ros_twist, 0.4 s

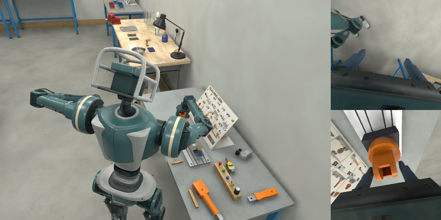R 650 -126 899, 34 24 -91, -58 82 0, 70. L 300 344 930, 0 0 -100, 71 70 0, 110. Base. Camera -634 -351 1956, 76 21 -62, 30 -95 5

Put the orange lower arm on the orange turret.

right_twist: {linear: {x: -0.057, y: -0.032, z: 0.096}, angular: {x: 0.00, y: 0.00, z: 0.00}}
right_gripper: {position: 0.070}
left_twist: {linear: {x: 0.000, y: 0.000, z: 0.000}, angular: {x: 0.00, y: 0.00, z: 0.00}}
left_gripper: {position: 0.110}
cmd_vel: {linear: {x: 0.000, y: 0.000}, angular: {z: 0.000}}
